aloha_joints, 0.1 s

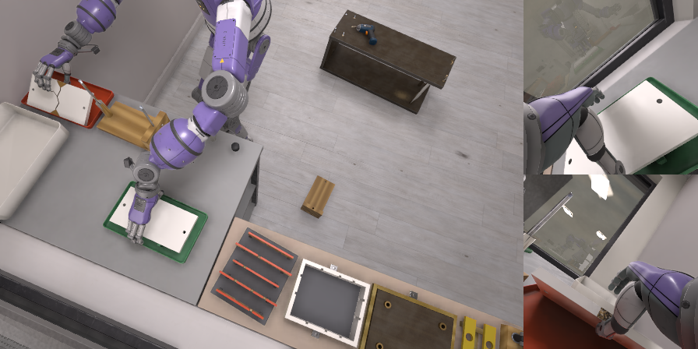R joints 27 39 -15 86 -33 14 69, 574 -259 848, 70 28 -66, 61 27 75, 64, tips 15 5 124, 21 84 125, 4 84 125, -13 85 122. L joints 97 44 -100 61 53 -41 60, 650 361 819, -1 3 -100, -94 -34 0, 96, tips 15 35 108, 21 -129 108, 4 -128 110, -13 -129 106. Torso joints 449. Base. Camera 557 739 1721, -28 -22 -94, -68 73 3
[1.688, 0.767, -1.746, 1.065, 0.926, -0.712, 1.052, 1.00, 0.015, 0.035, 0.108, 0.021, -0.129, 0.108, 0.004, -0.128, 0.110, -0.013, -0.129, 0.106, 0.476, 0.678, -0.263, 1.500, -0.571, 0.249, 1.202, 0.67, 0.015, 0.005, 0.124, 0.021, 0.084, 0.125, 0.004, 0.084, 0.125, -0.013, 0.085, 0.122, 0.449, 0.000, 0.000, 0.000]

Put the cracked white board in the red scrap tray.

[1.688, 0.766, -1.746, 1.063, 0.928, -0.711, 1.051, 1.00, 0.015, 0.036, 0.107, 0.021, -0.129, 0.108, 0.004, -0.128, 0.111, -0.013, -0.129, 0.106, 0.586, 0.820, -0.479, 1.533, -0.543, 0.095, 1.345, 0.60, 0.015, 0.012, 0.124, 0.021, 0.084, 0.125, 0.004, 0.085, 0.126, -0.013, 0.084, 0.122, 0.449, 0.000, 0.000, 0.000]
